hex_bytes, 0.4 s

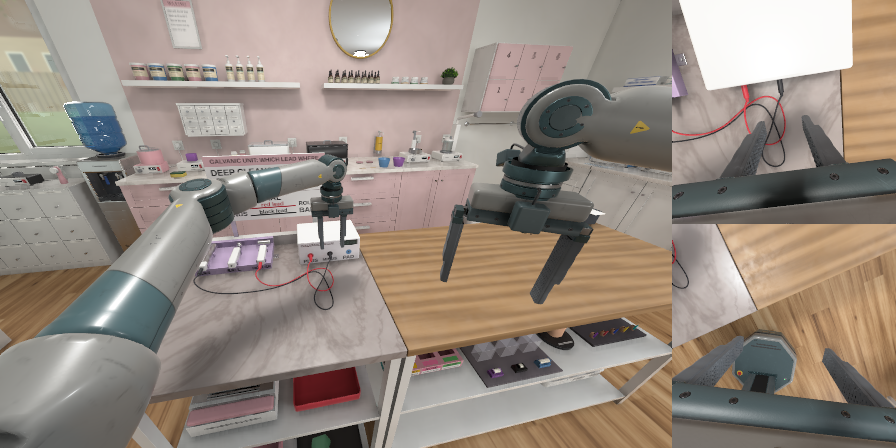R 263 269 294, 0 100 0, 93 0 -37, 128. L -14 417 647, 0 100 1, 99 0 16, 58. Base. Camera 548, 0 47 89, 100 0 0

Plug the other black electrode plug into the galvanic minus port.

8008008008008008000004537FA5E18007EC7FF649800800800
